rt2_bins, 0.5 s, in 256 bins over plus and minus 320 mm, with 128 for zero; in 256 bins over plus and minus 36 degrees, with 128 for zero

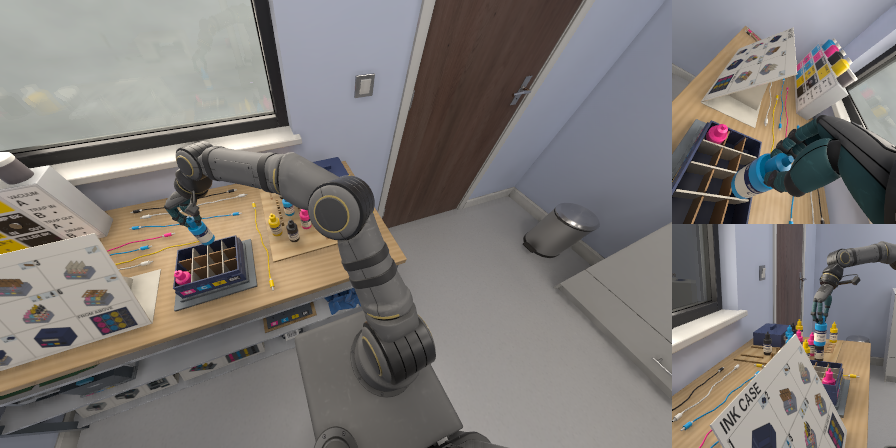R 494 365 256, -1 0 -100, 42 91 0, 14, tips 12 25 105, 20 51 106, 5 52 105. Base. Camera 12 134 711, 59 -21 -78, -33 -94 0

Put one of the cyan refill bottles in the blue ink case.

0 127 142 104 129 127 127 254 128 128 128 128 128 128 128 128 128 128 128 128
